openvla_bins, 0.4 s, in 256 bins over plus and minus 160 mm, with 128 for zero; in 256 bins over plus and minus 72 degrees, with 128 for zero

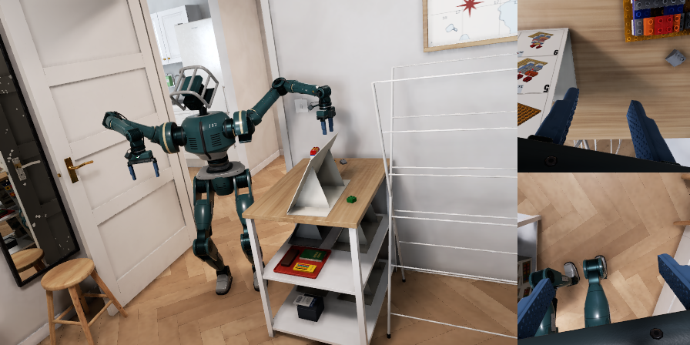R -556 17 1865, 17 93 33, -98 13 12, 110. L 371 -223 2034, 17 93 32, 68 -34 65, 52. Base. Camera 1531, -17 -93 -33

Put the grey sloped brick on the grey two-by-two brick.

128 128 128 128 128 128 255 151 134 156 119 78 110 121 128 128 128
